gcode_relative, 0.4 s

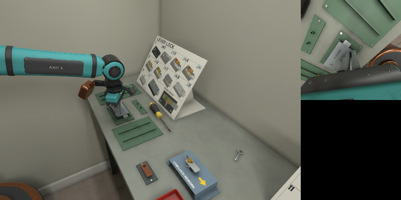R 657 -362 43, -1 0 -100, -92 -39 1, 7. Camera 189 -865 574, 68 47 -57, 56 -83 -2

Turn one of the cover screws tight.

G91 G1 X-0.1 Y0.1 Z0.0 A0.0 B-0.4 C-47.8 S0.3
